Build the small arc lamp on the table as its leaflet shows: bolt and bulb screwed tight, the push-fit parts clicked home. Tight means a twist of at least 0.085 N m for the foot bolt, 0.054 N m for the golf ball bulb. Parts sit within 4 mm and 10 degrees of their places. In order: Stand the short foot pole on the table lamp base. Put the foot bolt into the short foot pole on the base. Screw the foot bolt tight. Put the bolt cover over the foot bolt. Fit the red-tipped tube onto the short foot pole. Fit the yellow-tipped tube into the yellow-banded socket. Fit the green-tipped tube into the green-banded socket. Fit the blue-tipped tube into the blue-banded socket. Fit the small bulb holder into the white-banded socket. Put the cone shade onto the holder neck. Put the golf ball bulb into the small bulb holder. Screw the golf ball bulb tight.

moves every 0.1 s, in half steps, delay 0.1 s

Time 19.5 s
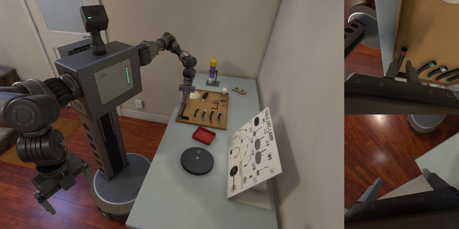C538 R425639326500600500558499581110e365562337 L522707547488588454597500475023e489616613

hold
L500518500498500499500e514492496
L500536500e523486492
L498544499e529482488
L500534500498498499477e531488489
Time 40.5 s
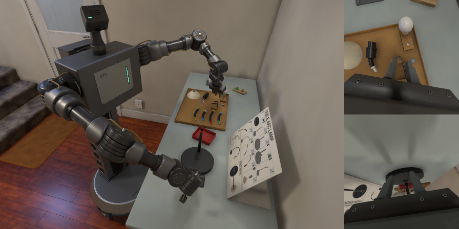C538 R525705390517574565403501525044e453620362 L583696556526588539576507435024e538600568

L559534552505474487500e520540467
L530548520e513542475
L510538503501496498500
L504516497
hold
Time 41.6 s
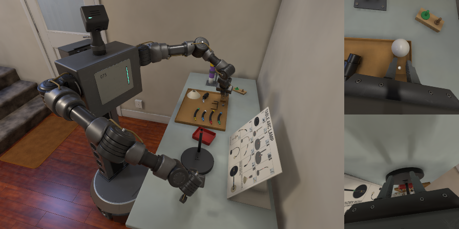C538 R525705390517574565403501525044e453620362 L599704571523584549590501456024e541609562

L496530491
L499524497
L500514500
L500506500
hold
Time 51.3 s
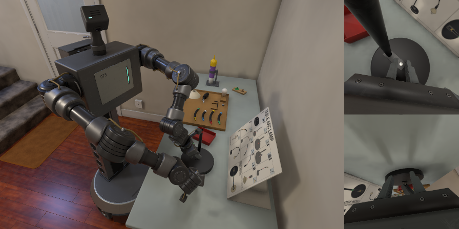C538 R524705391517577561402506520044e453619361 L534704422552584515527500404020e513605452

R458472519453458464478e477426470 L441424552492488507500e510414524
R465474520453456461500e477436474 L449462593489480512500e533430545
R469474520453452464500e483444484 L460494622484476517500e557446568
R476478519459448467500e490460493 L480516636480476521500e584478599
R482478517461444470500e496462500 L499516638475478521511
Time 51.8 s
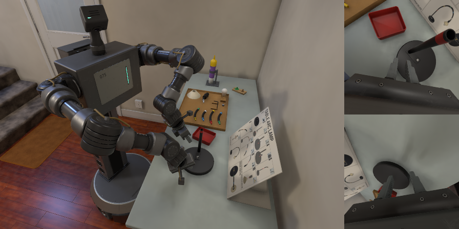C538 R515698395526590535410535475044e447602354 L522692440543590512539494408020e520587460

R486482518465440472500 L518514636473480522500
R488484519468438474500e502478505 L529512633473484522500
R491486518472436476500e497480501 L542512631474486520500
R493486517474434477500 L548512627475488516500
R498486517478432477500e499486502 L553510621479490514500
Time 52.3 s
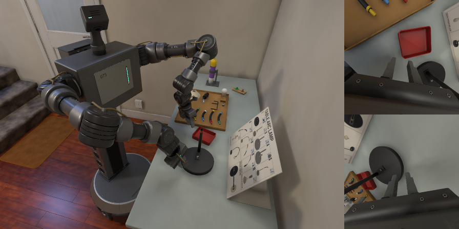C538 R512694399532592524447538425022e447595354 L528695473525597495554482418031e543588501

R498488517480432478500e496500495 L558508621482492513500
R501488516483430480500e496498498 L564508622486492513500e462556751
R502492517485430481500e501494503 L569508622490492510500e435576728
R507492517488430480500e499506497 L574508621497490505500e427564676
R508494515491428479500 L579506621504490502500
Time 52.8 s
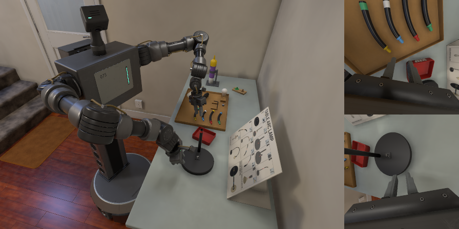C538 R513691403533590528500530405022e447593355 L542697499516597485561478424031e541600563

R510496515493428478500 L583506617510490498500
R512496515495428479500e505516503 L588506612518490496500
R516498517498428478500 L596506610527486492500
R519500519501428478500 L607504606533484488500
R524500519505428478500 L616500598543482482500e533484450
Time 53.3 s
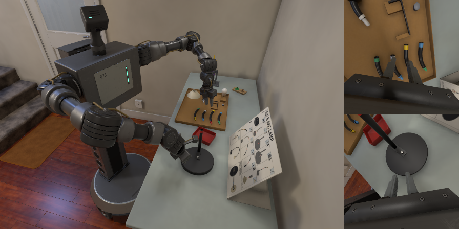C538 R516690408526586544565518426022e448596355 L566699531520598499569486429031e530605582

R530502520508428477500e528534528 L619500588550482479500
R541508522513430475500 L619506579551482477500
R552518525517434477500 L609516567548484478500
R557530533519446481500 L572530543533488484500
R559542543519456485500 L535542519
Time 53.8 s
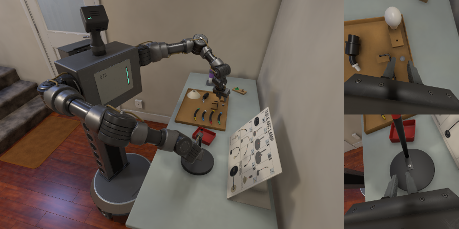C538 R526692413510577563597506477022e456605364 L594701551532587539578500437031e540605565

R548548546515468488500 L509540505506498497500
R529548547 L503522499
R512544538
R501526519
R500508504501500498500
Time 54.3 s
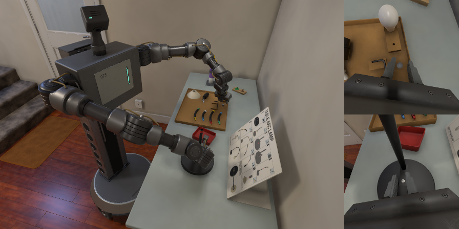C538 R534704424503571571600501496022e465625385 L596708553533584543579501438031e543610558

hold
R500500500500500500500
R500500500
hold
hold
R499510497
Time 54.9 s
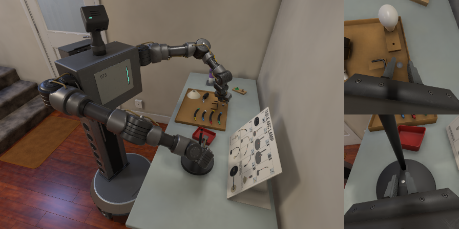C538 R534704424503571571600500496022e465626386 L596708552533584543579501438031e543610558

R499518497
R499522497
R499518497498500499496
hold
hold
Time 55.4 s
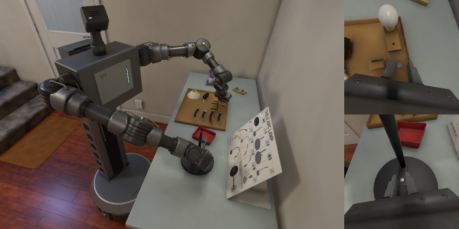C538 R534707424503571571600500496022e465629387 L596708552533584543579501438031e543610558

R500500500500500500496
hold
R500500500500498500496
hold
R500500500500500500497
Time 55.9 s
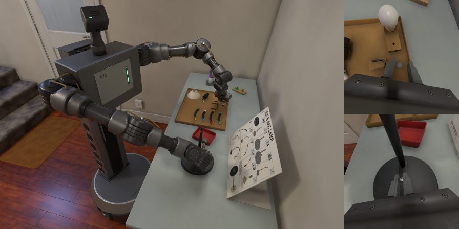C538 R534708423503571570600500496010e465630388 L596708552533584543579501438031e543610558

hold
hold
R500502500500504500500
R503504499502526501500
R503504499502552501500e467482408
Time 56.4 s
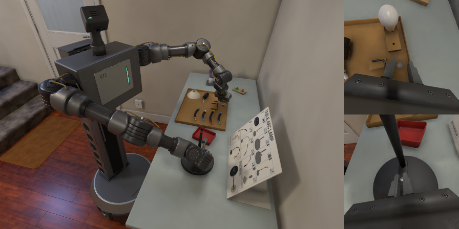C538 R534708423503571570600500495009e465629387 L596708552533584543579501438031e543610557

R505504498500570500500
R505504498497582501500
R505504496499592502500
R505502496499598502500
R503502495500598500500
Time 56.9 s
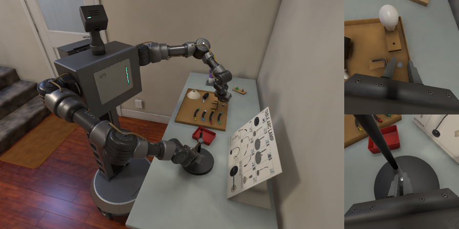C538 R535708423538571559585499447009e453629364 L596707552533584543579501438031e543610557

R503502495502598501500
R503502495502600501500
R501504494502600501500e522556561
R501502494502598501500
R501502494503592499500
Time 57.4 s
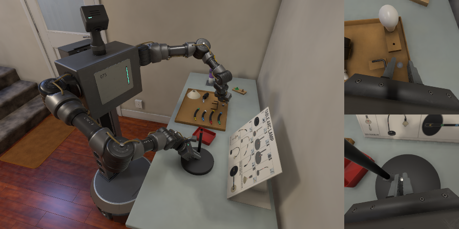C538 R536708422570571504507499400009e451639367 L596708553533584543579501438031e543609558

R500502496501578498500
R499502497501546498500
R500502500500516500509
hold
hold
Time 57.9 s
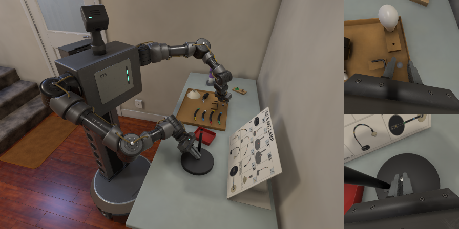C538 R535708421563571469456499410009e455652386 L596708553533584543579501438031e543609557

R500502500503500499500
R502502501502484501500
R504502505502442501500e490440413
R502504505500402500500
R495504504500384500500
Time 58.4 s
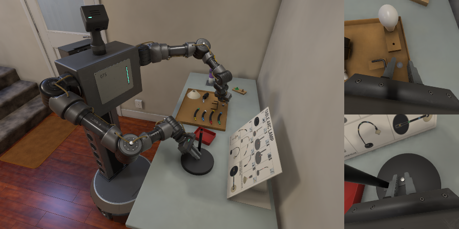C538 R536708421565571474463500407017e455648379 L596708553533584543579501438031e543610557

R493504505502380501500
R494502508502380501500
R494504506500384500500e505466491
R495504504500390500500e525488529
R494504503500398500500
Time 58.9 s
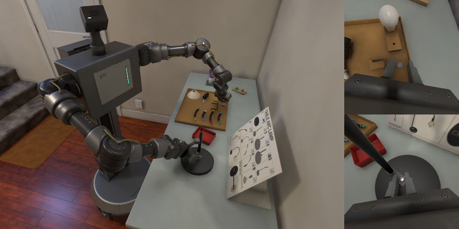C538 R535708423554571545564500423018e450631361 L596707552533584543579501438031e543610557

R492504502500410500500
R492506502499424502500
R496506500499434502496
R500502500497452501500
R501502503498476499496
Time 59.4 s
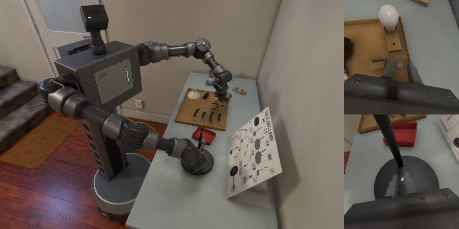C538 R534708423510570571599500485014e464629383 L596708553533584543579501438031e543609557

hold
R499502502498500499497
hold
hold
R502504501502518501500
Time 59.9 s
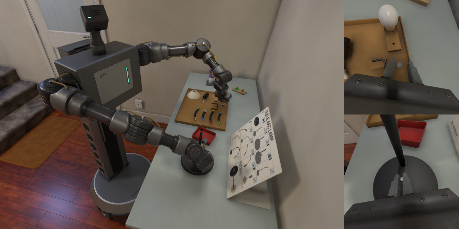C538 R534708423503571570600500496009e466631391 L596708552533584543579501438031e543609557

R504506502502544501500
R504504502500562500500
R504504500497576501500
R506504501499588502500 L502504501
R506504501499596502500e428560430
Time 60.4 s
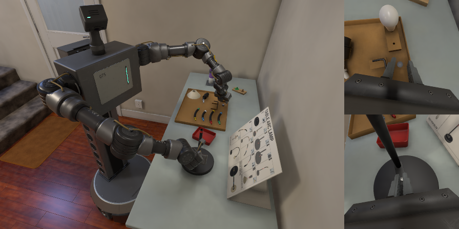C538 R534708423529571564592500460009e456630370 L596707552533584543579501438031e543609557

R506502497502598501500 L502502501
R506502497502600501500
R505502496503600499500
R505502496503600499500
R503502495503598499500
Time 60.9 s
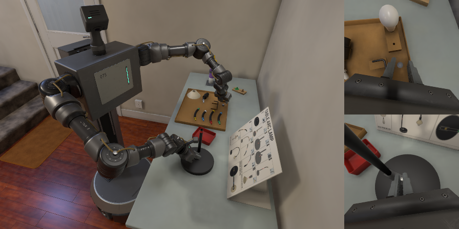C538 R535708422567571521531499405009e446643362 L596708553533584543579501438031e543610558

R503502495500594500500
R502502496501588498500
R501502498501560498500
R503502499503526499509
hold
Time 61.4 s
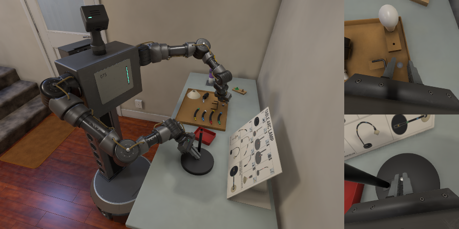C538 R535708421564571470459499409009e451658385 L596708553533584543579501438031e543609557

hold
hold
hold
hold
hold
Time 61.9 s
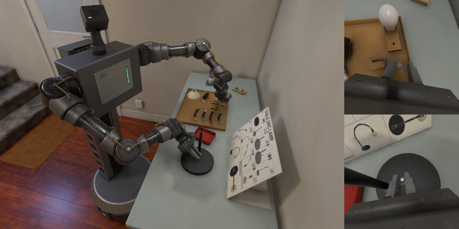C538 R536708421563571469457500410017e451658386 L596708552533584543579501438031e543609557

R502502501500456500500e493460433
R500502504500410500500
R497504501500382500500e469406361
R495504502502380501500
R494504503502382501500
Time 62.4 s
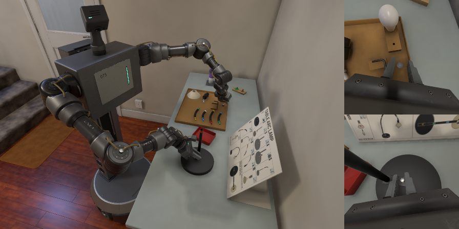C538 R536708422570571502503499400018e449646368 L596708553533584543579501438031e543610558

R494504506499384502500
R494504506499388502500
R493506505500394500500
R490506502500406500500
R491506500500420500500
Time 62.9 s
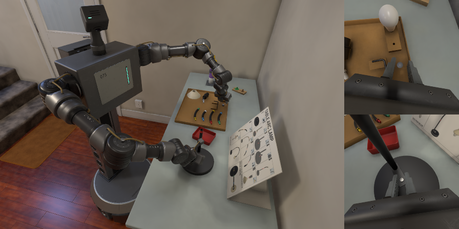C538 R535708423534571562588500452017e452633365 L596708553533584543579501438031e543610558

R495506497499430502500
R498504499497446501496e549510621
R499502502496470500500
hold
R499502502498498499496
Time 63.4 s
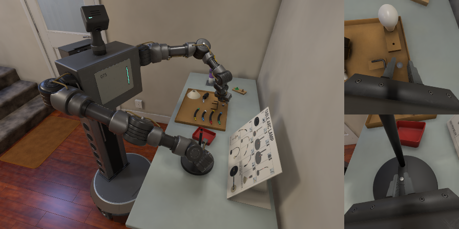C538 R534708423503571571600500495014e466631389 L596708553533584543579501438031e543610557

hold
R500502500500500500497
hold
hold
R500504500499514502500
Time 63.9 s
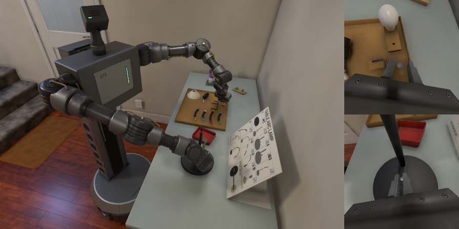C538 R534708423503571570600500495009e466631390 L596708553533584543579501438031e543610557

R502506501499536502500
R503504499500554500500
R504504500500566500500
R505504498499580502500
R506504497499594502500e428550419
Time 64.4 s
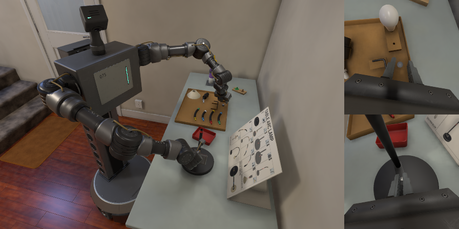C538 R534708423530571564591500458009e458629372 L596707552533584543579501438031e543610557

R506504497500604500500
R507504495500610500500
R506504494502610501500
R504504493502610501500
R504504493503608499500
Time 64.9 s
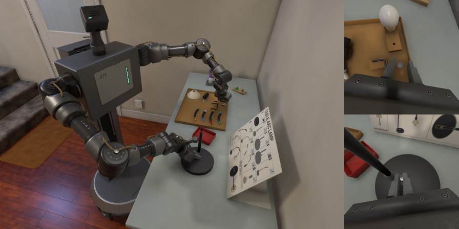C538 R535708422568572516524499403009e446641362 L596708553533584543579501438031e543610558

R504502493501598498500
R503502495501562498500
R502502496501528498509
hold
hold
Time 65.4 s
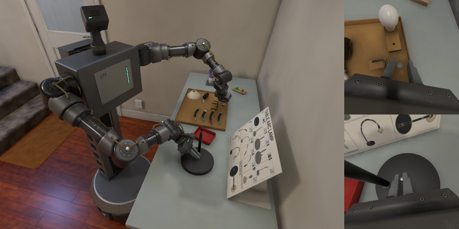C538 R535708421567571477469499405013e452654380 L596708553533584543579501438031e543610557

hold
R502502501500492500500
R503502504500458500500e489462444
R503504504501418503500
R498504504501394503500
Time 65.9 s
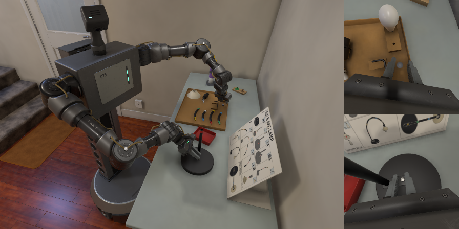C538 R536708421570571489485499401018e451651376 L596708553533584543579501438031e543610557

R495504504500388500500
R494504506500386500500
R493504505500386500500
R491504504499390502500
R490506502499396502500
